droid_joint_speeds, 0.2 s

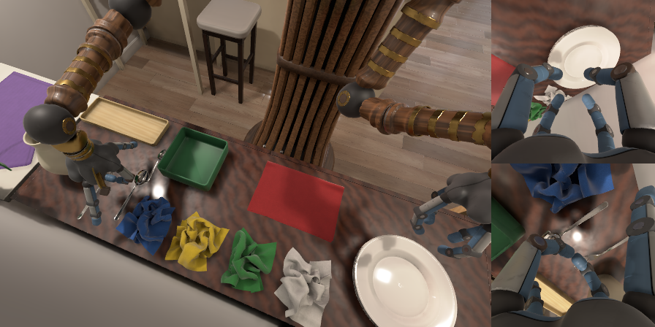R joints 63 54 -82 84 53 -93 96, 690 -463 80, 0 0 -100, 19 -98 0, 0, tips 0 -10 164, 130 0 170, 0 10 163, -131 0 170. L joints -51 21 85 132 -8 -115 -123, 543 398 188, 37 0 -93, -14 99 -6, 60, tips 0 40 179, 39 0 179, 0 -39 179, -40 0 179. Torso joints 451. Base. Camera 817 0 745, -44 -15 -88, -36 93 2

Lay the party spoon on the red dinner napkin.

[0.00, 0.00, 0.00, 0.00, 0.00, 0.00, 0.00, 0.43, 0.000, -0.314, 0.075, -0.085, 0.000, 0.040, 0.000, 0.333, 0.077, 0.076, 0.000, 0.037, 0.00, 0.00, 0.00, 0.00, 0.00, 0.00, 0.00, 0.69, 0.000, 0.000, 0.000, 0.000, 0.000, 0.000, 0.000, 0.000, 0.000, 0.000, 0.000, 0.000, 0.000, 0.000, 0.000, 0.00]
